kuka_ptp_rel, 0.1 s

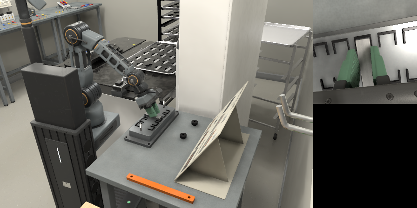R joints 90 -6 135 -8 22 13, 49 -377 979, -5 -48 -87, -99 11 0, 21. Torso joints 448. Base. Camera -981 -821 1660, 80 34 -49, 37 -93 -3

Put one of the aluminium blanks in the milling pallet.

PTP_REL {A1 0.10, A2 0.12, A3 0.10, A4 0.04, A5 -0.23, A6 -0.11}
GRIP(10.0)
